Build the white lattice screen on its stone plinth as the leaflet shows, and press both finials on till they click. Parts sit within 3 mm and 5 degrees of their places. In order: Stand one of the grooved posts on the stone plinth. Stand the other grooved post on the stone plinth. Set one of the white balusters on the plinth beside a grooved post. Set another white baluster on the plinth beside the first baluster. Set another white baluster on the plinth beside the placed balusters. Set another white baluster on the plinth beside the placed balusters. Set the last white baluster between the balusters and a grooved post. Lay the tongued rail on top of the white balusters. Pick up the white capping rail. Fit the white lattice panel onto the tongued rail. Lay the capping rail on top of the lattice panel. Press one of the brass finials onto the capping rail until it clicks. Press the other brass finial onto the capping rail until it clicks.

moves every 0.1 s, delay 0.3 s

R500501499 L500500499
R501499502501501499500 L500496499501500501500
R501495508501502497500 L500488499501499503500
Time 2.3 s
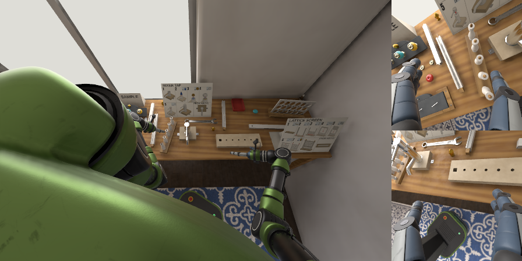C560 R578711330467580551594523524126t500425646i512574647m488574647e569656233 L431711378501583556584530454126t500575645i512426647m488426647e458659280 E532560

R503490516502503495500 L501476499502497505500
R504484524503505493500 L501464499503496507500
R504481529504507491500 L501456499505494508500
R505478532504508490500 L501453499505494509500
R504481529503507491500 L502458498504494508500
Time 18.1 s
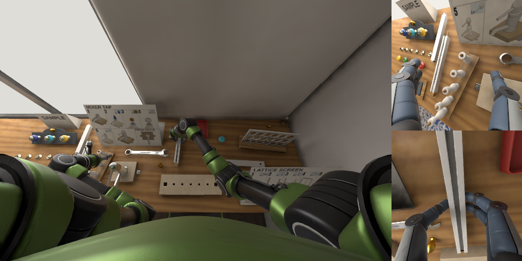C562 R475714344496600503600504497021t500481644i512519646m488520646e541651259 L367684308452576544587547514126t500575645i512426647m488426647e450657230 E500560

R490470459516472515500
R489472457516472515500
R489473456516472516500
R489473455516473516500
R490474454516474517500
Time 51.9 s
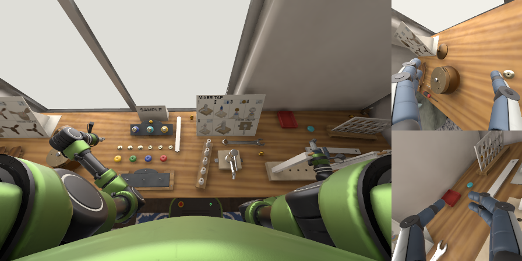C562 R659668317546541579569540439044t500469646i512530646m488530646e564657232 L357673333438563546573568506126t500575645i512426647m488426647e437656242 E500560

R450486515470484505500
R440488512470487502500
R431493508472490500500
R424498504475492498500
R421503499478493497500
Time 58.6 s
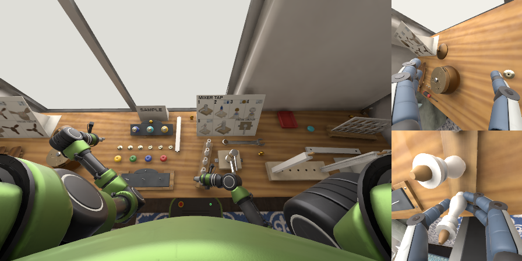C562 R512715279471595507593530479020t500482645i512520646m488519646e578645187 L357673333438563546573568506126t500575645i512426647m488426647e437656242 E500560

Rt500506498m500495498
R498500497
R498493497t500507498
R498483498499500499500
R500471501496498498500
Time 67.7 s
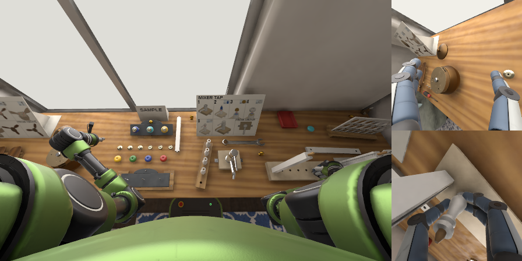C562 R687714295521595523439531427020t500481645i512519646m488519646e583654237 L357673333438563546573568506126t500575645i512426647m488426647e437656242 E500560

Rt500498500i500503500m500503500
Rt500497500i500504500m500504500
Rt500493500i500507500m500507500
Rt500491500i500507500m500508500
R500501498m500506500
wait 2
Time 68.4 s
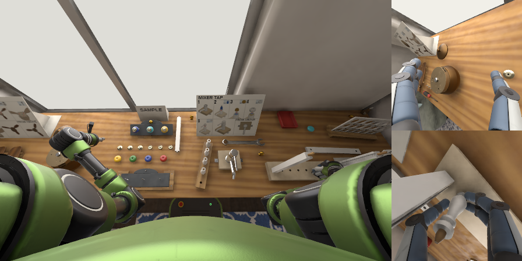C562 R687714295521595523439531427029t500477646i512524646m488523646e583654237 L357673333438563546573568506126t500575645i512426647m488426647e436656242 E500560

hold
hold
R500497497
R500487497
R500475497
R501464497
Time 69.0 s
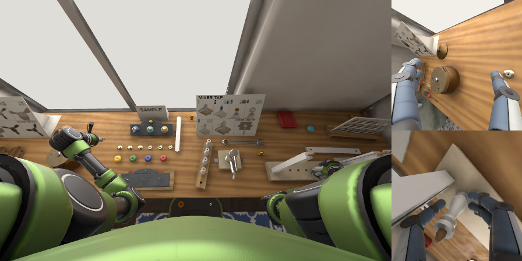C562 R687714295521595523439531427041t500470646i512529646m488529646e583654238 L357673333438563546573568506126t500575645i512426647m488426647e437656242 E500560

R499458498
R496454499499499500500
R489452503498496498500
R476450509496493495500
R462451515495490494500
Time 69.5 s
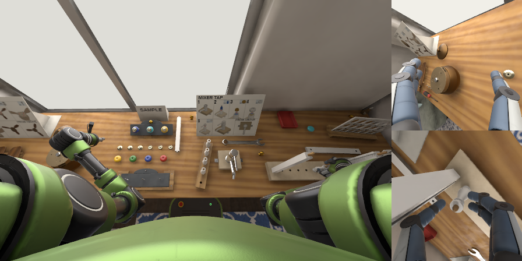C562 R687700295521595523439531427041t500470646i512529646m488529646e582654237 L357673333438563546573568506126t500575645i512426647m488426647e437656242 E500560

R449453521494488494500
R440458524493486494500
R435463527492484495500
R432470528491483495500
R430477528489482496500
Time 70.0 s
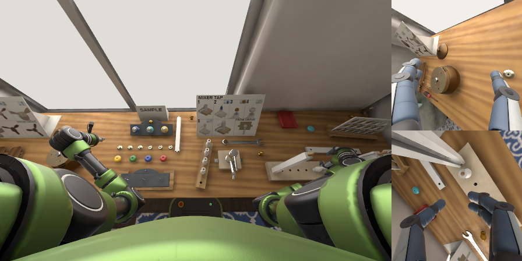C562 R671677303527594519453530417041t500470646i512529646m488529646e572656236 L357673333438563546573568506126t500575645i512426647m488426647e437656242 E500560

R427485527487481496500
R424492524486480496500
R422498520485480496500
R420503515484479497500
R419507510483479497500
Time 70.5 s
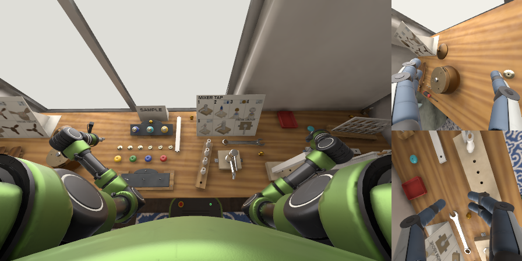C562 R644667315530595511476519405042t500470646i512529646m488529646e565657235 L357673333438563546573568506126t500575645i512426647m488426647e437656242 E500560

R419510505484478498500
R419512501485478498500
R418513497486477498500
R418514494488477498500
R418514491490476499500
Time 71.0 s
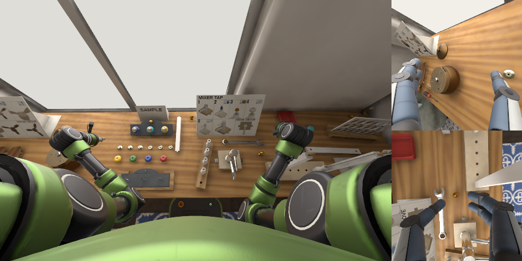C562 R606668321535594498509494401042t500470646i512529646m488529646e558657228 L357673333438563546573568506126t500575645i512426647m488426647e437656242 E500560

R419515487492476500500
R419516484496475502500
R420516479499475505500
R421517474503475508500
R423517469505476512500
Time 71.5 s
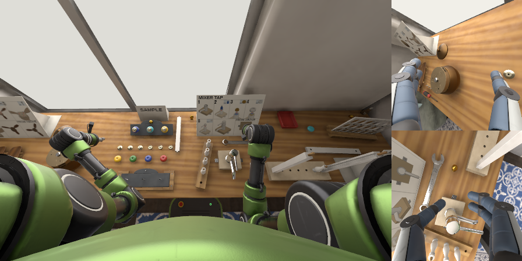C562 R575672319539592496538480410042t500470646i512529646m488529646e558657221 L357673333438563546573568506126t500575645i512426647m488426647e437656242 E500560

R424518465506478517500
R426520461506481522500
R429523459506485526500
R434526458504489529500
R442531461502495529500
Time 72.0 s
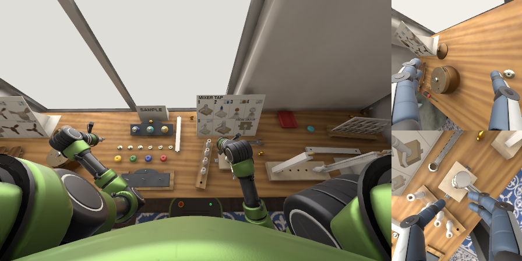C562 R543677309524596513568492427042t500470646i512529646m488529646e567654206 L357673333438563546573568506126t500575645i512426647m488426647e437656242 E500560

R454533467501499526500
R469533477500502519500
R482528485500502512500
R491519492
hold
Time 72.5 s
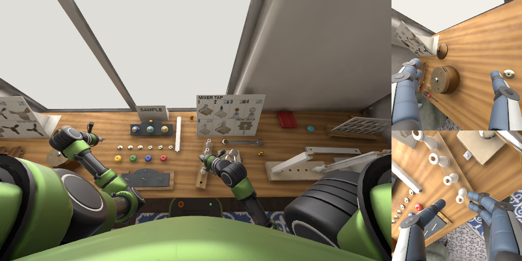C562 R518688295486597519573524436042t500470646i512529646m488529646e581646191 L357673333438563546573568506126t500575645i512426647m488426647e437656242 E500560

R497505496
hold
hold
hold
hold
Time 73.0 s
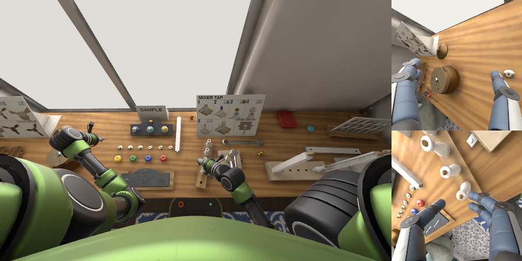C562 R515693293478596520571529435042t500470646i512529646m488529646e584644188 L357673333438563546573568506126t500575645i512426647m488426647e437656242 E500560

R497503497
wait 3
R497511496
R497520496
R497530496
R497535497500501500500
R497538497
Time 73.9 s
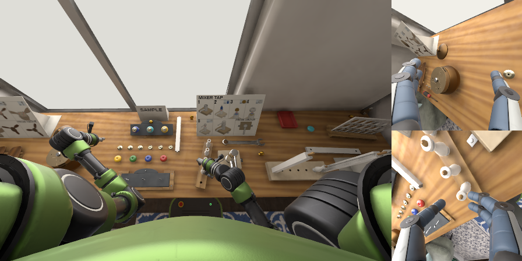C562 R515694293478596520571529435042t500470646i512529646m488529646e584644189 L357673333438563546573568506126t500575645i512426647m488426647e437656242 E500560

R498539497
R498536497
R498530496
R498520496
hold
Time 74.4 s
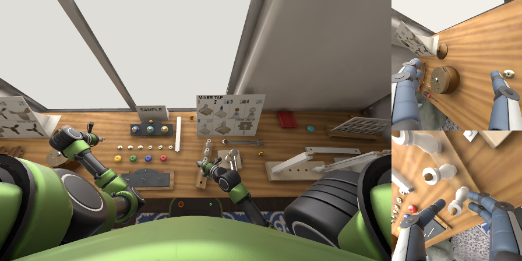C562 R515707294478596520570529435042t500470646i512529646m488529646e583645190 L357673333438563546573568506126t500575645i512426647m488426647e437656242 E500560

hold
hold
R497502497
hold
Rt500508500i500492500m500492500
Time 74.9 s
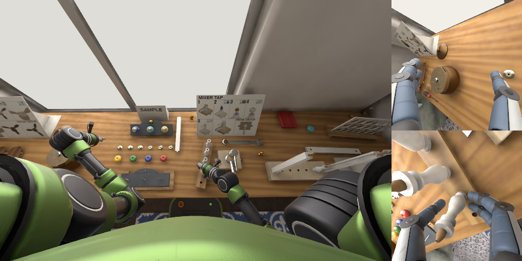C562 R515715294478596520570529435042t500470646i512529646m488529646e582646191 L357673333438563546573568506126t500575645i512426647m488426647e437656242 E500560

Rt500512500i500489500m500489500
Rt500512500i500489500m500489500
Rt500505500m500493500
Rt500503499i500498500m500499500
Rt500506497i500497498m500497498
Rt500509496i500495498m500496498
Rt500507497m500495498
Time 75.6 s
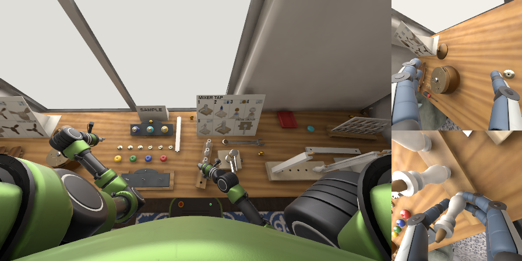C562 R515715294478596520570529435022t500480646i512519647m488519647e582646191 L357673333438563546573568506126t500575645i512426647m488426647e437656242 E500560

Rt500507498i500493498m500493498
hold
hold
R498493497
R498482497
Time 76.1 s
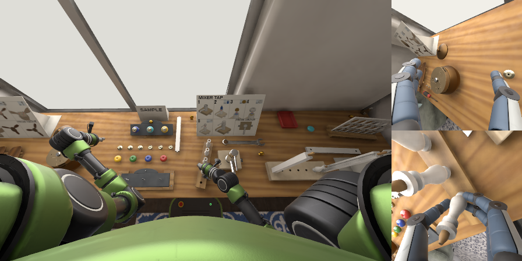C562 R515715293478596520570529435020t500482645i512519646m488520646e582646191 L357673333438563546573568506126t500575645i512426647m488426647e437656242 E500560

R501468501496501499500
R505458506493502498500
R513450517488505496500
R522446526486507494500
R531448536485511493500
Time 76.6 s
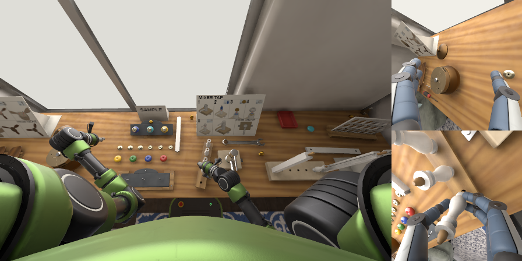C562 R515707294479596518570528434020t500482645i512519646m488519646e582645190 L357673333438563546573568506126t500575645i512426647m488426647e437656242 E500560

R539452541485514494500
R546457543487518497500
R553462542489521499500
R560466537493523502500
R566471532496525505500
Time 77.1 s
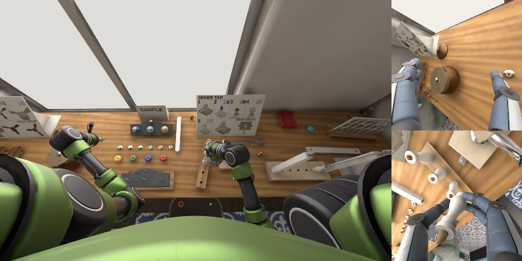C562 R527685307486599501561509422020t500482645i512519646m488519646e567652201 L357673333438563546573568506126t500575645i512426647m488426647e437656242 E500560

R571475525499526506500
R575480520500527506500
R578484514502527505500
R580487509502526504500
R581491505503525503500
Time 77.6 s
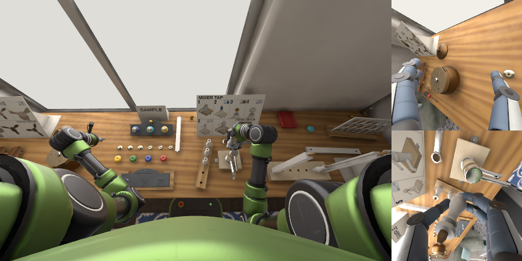C562 R552671322480598498530504405020t500482645i512519646m488519646e558657221 L357673333438563546573568506126t500575645i512426647m488426647e437656242 E500560

R582493501503524502500
R582496497504523501500
R582497494504523500500
R582500491504522499500
R582503488503522498500
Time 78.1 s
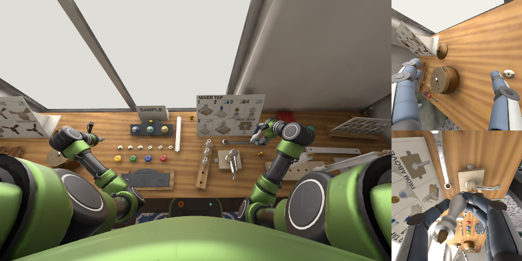C562 R588665326475596511490509401020t500482645i512519646m488519646e560657232 L357673333438563546573568506126t500575645i512426647m488426647e437656242 E500560

R581506484503521498500
R579510481503521497500
R577515477503521496500
R575521474503521495500
R572527470502520494500
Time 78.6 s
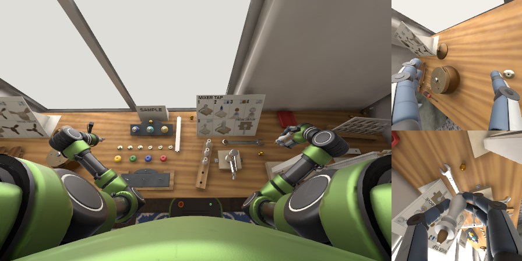C562 R618665322481596522463514408020t500482645i512519646m488519646e565657236 L357673333438563546573568506126t500575645i512426647m488426647e437656242 E500560

R568532468501520494500
R564538466499519493500
R561543465498518492500
R557548465496516490500
R552551466495515489500
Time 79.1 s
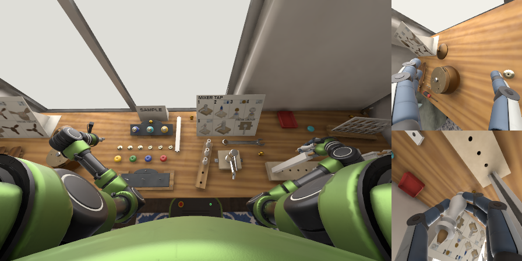C562 R648674311495596529439520423020t500482645i512519646m488519646e569657236 L357673333438563546573568506126t500575645i512426647m488426647e437656242 E500560

R544552471494512489500
R535551476494509490500
R523545483495506492500
R513536489
R505523494
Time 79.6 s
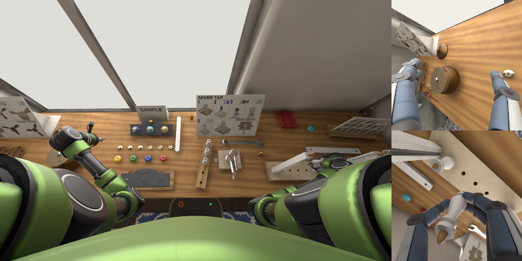C562 R670694298514597522427525436020t500482645i512519646m488519646e570657235 L357673333438563546573568506126t500575645i512426647m488426647e437656242 E500560

R502512496499501499500
hold
hold
hold
hold
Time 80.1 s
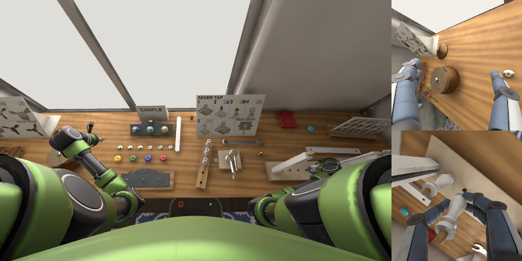C562 R675705295520596518426527438020t500482645i512519646m488519646e570657235 L357673333438563546573568506126t500575645i512426647m488426647e437656242 E500560

hold
R501502496
hold
hold
R501502496
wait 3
R500504496501500500500
R500506496
R500508496501500500500
R501508496
R501508497
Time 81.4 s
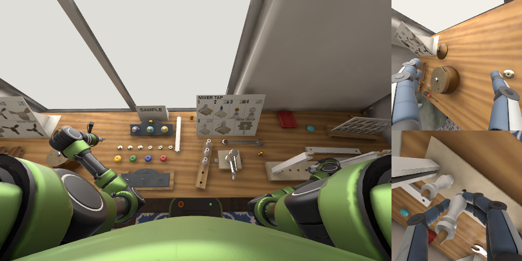C562 R675705295521596518426528439020t500482645i512519646m488519646e570657235 L357673333438563546573568506126t500575645i512426647m488426647e437656242 E500560

R501507497
R501506497
R500506497
R500506496
R500507496
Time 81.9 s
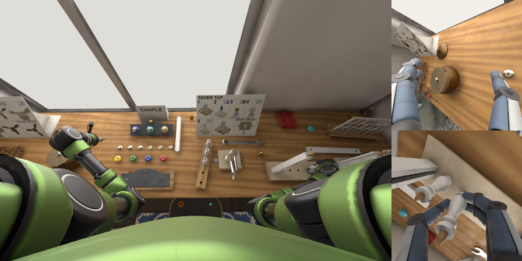C562 R675708295521596519426528439020t500482645i512519646m488519646e570657235 L357673333438563546573568506126t500575645i512426647m488426647e437656242 E500560

R501508496
R501509497
R501509497
R501509497
R501509496
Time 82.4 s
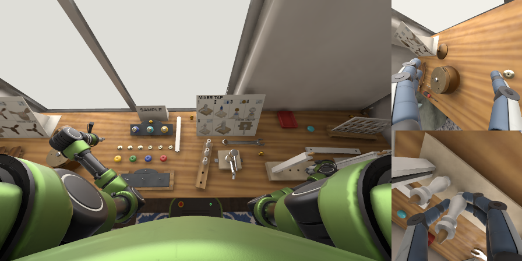C562 R675710295521596519426528439020t500482645i512519646m488519646e570657235 L357673333438563546573568506126t500575645i512426647m488426647e437656242 E500560

R501509496
R500508496
hold
hold
hold
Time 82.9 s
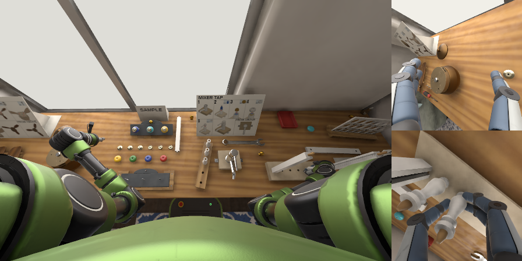C562 R675713295521596519426528439020t500482645i512519646m488519646e570657235 L357673333438563546573568506126t500575645i512426647m488426647e437656242 E500560

Rt500504499i500496499m500496499
Rt500501500i500499500m500499500
Rt500499500i500501500m500501500
Rt500498500i500503500m500503500
Rt500497500i500504500m500504500
Rt500493500i500507500m500507500
Rt500492500i500508500m500507500
hold
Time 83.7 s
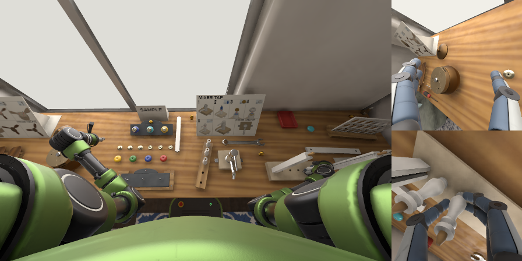C562 R675714295521596519426528439023t500479645i512520646m488520646e570657235 L357673333438563546573568506126t500575645i512426647m488426647e437656242 E500560

Rt500496500
hold
hold
hold
R501497497
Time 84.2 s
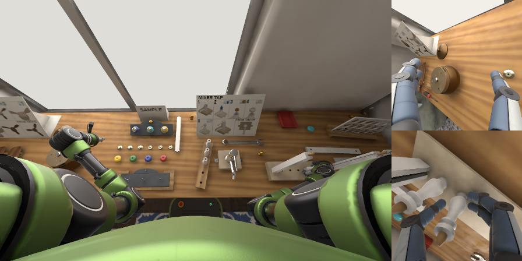C562 R675714295521596519426528439041t500470645i512529646m488528646e570657235 L357673333438563546573568506126t500575645i512426647m488426647e437656242 E500560

R501488497
R501476497
R501465497
R500457497
R497453499500498500500
R491451503499495499500
R481448510497490498500
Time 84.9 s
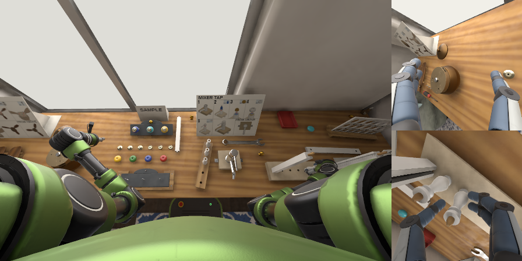C562 R675707295521596519426528439041t500470645i512529646m488528646e570657235 L357673333438563546573568506126t500575645i512426647m488426647e437656242 E500560

R469447518495486496500
R458449525494482495500
R448454530493479495500
R441461533490476495500
R436471534488475495500
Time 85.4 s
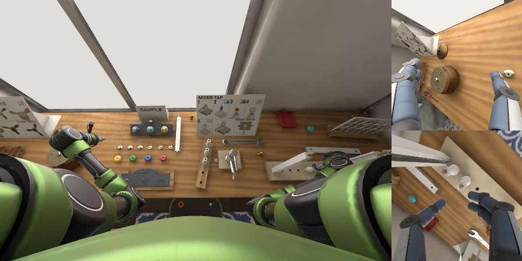C562 R669685299522596518433529431041t500470645i512529646m488528646e568657235 L357673333438563546573568506126t500575645i512426647m488426647e436656242 E500560

R431481533486473494500
R427490529485473494500
R423498523485473494500
R421503517485473495500
R420507513486472496500
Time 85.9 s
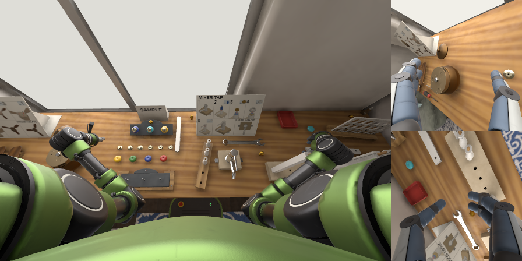C562 R645668314526596511463521410041t500470645i512529646m488528646e564657234 L357673333438563546573568506126t500575645i512426647m488426647e437656242 E500560

R419510509487472497500
R419512506488472497500
R418513503489472498500
R418514500490471499500
R418515497492471500500
